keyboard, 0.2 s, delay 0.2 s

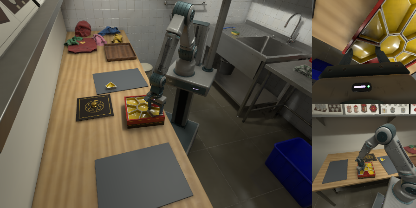R 40 722 792, 0 100 1, -83 -1 55, 69. Base. Camera 802, 4 64 76, 100 -6 0

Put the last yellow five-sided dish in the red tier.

> f4 z5
